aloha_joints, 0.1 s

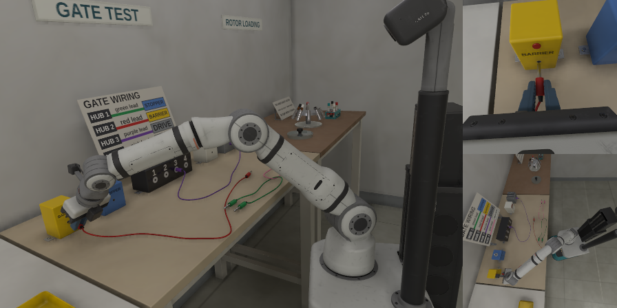R joints -24 40 66 -36 47 59, 796 221 48, 62 -19 -76, -29 -96 0, 14. Torso joints 292. Base. Camera 144 885 463, 26 -92 -29, -96 -25 -8
[-0.415, 0.698, 1.153, -0.620, 0.817, 1.031, 0.12, 0.292, 0.000, 0.000, 0.000]

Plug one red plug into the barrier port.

[-0.399, 0.730, 1.095, -0.601, 0.827, 0.996, 0.00, 0.292, 0.000, 0.000, 0.000]
